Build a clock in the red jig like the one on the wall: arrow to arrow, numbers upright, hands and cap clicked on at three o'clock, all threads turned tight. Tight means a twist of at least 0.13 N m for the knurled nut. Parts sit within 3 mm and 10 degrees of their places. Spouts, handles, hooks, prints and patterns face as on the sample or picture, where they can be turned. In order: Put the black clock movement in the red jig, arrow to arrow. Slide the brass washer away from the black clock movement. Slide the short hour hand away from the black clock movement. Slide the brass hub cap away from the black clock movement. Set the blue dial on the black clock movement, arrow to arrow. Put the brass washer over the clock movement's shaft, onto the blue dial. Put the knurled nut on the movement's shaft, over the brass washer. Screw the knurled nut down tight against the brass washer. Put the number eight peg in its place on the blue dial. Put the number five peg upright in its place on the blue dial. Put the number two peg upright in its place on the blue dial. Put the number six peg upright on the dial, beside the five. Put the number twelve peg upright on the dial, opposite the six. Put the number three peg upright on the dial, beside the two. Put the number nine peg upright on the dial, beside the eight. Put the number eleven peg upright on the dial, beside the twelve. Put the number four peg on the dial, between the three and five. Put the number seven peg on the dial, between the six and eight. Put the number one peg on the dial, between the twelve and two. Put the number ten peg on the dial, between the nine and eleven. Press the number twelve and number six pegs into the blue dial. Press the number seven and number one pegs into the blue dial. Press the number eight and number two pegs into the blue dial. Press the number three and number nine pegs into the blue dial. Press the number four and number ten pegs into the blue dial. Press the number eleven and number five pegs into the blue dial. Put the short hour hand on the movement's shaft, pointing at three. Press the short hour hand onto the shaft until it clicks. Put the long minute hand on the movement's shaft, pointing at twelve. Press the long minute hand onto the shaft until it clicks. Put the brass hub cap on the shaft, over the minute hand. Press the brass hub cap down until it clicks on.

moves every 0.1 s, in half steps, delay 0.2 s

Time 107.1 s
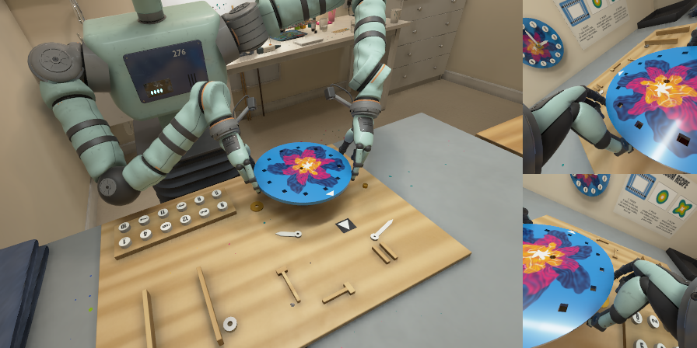C538 R488599373535594504509500400048t512498603i513581604m505537562e410595371 L540600378466594497490500599049t513502604i513419605m505463562e559519465

R509496516e518492508 L503496509
R501496507 Lt503499500
hold
R500498503t504501500
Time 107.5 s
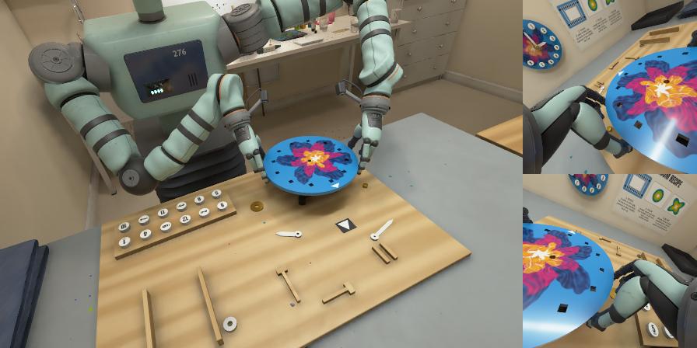C538 R492599380535594501503500400048t513497603i513580605m505537562e416595377 L545600382466594499496500600048t512502603i513419604m505463562e558520468

hold
Rt503501500i501499499 Lt503500500
R497504500497500500500 L490500498497502500500
R494512500496502498500 L487506495496504498500t502500501
R494514500t503501500 L490510495
